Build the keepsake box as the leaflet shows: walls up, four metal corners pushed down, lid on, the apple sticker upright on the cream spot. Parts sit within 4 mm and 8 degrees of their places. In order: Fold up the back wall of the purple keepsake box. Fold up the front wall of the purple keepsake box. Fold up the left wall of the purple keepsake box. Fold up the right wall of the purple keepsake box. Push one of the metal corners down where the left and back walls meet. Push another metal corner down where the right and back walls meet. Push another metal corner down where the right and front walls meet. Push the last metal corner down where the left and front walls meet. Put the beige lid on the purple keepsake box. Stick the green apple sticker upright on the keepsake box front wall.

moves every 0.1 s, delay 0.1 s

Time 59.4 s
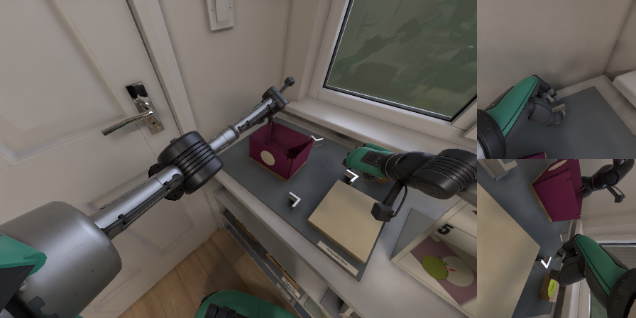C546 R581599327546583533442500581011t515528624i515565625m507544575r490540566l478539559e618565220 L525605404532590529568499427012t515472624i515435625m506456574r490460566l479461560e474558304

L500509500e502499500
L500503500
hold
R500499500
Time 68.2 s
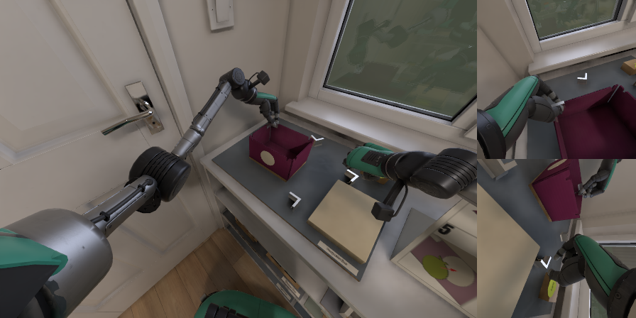C546 R581599327546583533442500581012t515527624i515565625m507544574r490540566l478539559e618565220 L529589379534590472432502427000t516462624i516446625m506455562r490457556l478459551e454568306

L499503499
L499505499
L499506499
L499507499
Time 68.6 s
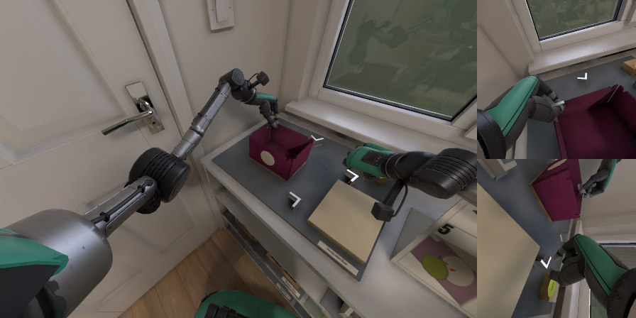C546 R581599327546583533442500581012t515527624i515565625m507544574r490540566l478539559e618565220 L529589378534590472432503427000t516462624i516446625m506455562r490457556l478459551e454568306

L499507499500500501500
hold
hold
R500510500499501500500 L500504500t501491497i502510496
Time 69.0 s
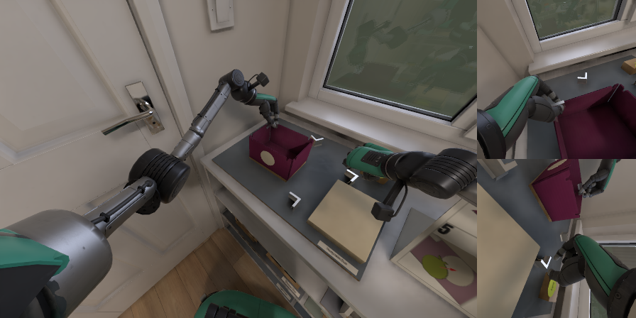C546 R581599327546583533442500581012t515527624i515565625m507544574r490540566l478539559e618565220 L529590378534590472432503427000t517461624i516446625m506455562r490457556l478459551e454568305

R500520500 L500499498t500497499i500503499
R500524500499501501500 L501487492499498501500t500501500i500499500
R500518500 L502474482500496500500t500501500i500499500
R500509500 L504470466500492500500t501502500i500499500
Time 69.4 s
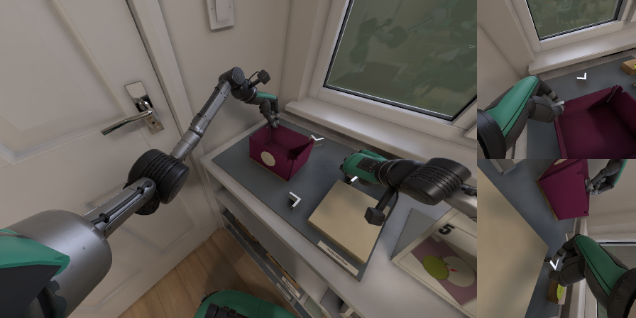C546 R581606326545584531443500582012t515527624i515565625m507544574r490540566l478539559e617567219 L529587376533590472433502426000t516463624i516444626m507455562r490457556l478459551e453569305

L505477452500489500500t501502500i500498500
L503486445500487500500t500506500i499494500m500500502r500501501l500501501
L498490444500486500500t499508500i499491500r500501502l501502503
L487496445499487500500t499506500i499493500m500501507r500502506l501502505
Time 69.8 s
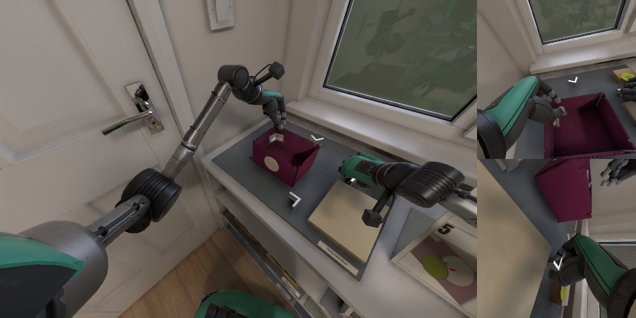C546 R581607326545583532443500582012t515527624i515565625m507544574r490540566l478539559e617568219 L530578358538590479446503416005t517467624i516440625m507455564r490458556l478459551e447578300

L477500448499488500500t499503500m500503506r500501504
L467506454499490501500m500501507r500501507
L461509460499491501500m500500505l500500502e461517473
L457512464499492501500r500501503
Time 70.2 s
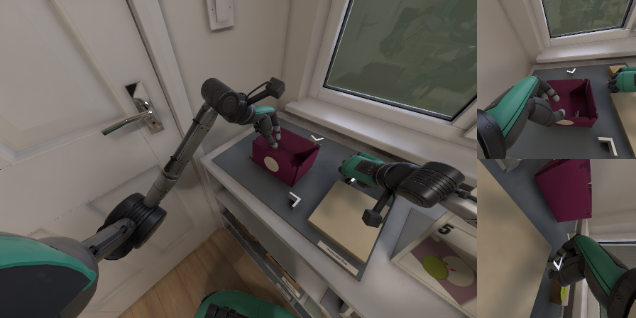C546 R581607326545583531443500582012t515527624i515565625m507544574r490540566l478539559e617568219 L521579339541590486460503408011t515472624i515434626m507457571r490459563l479461556e436589290

L456514465499492501500r500500502l500500502
L457520466499492501500m500500501
L461526469499492501500l500500502
L471530476499493501500
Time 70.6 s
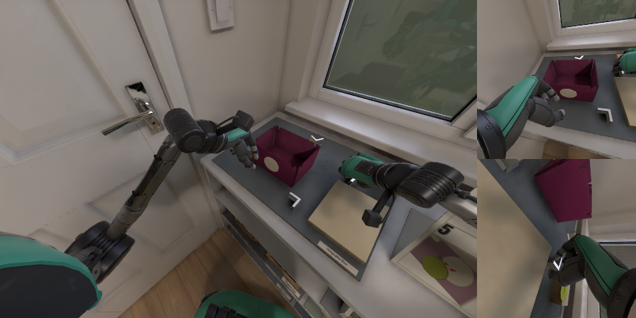C546 R581608326545584531443500582012t515527624i515565625m507544574r490540566l478539559e617568219 L504585325542590490472503404011t515472624i515434626m507457574r490460566l478461558e420594276

L482528484500495501500
R500500500 L491519492
hold
hold
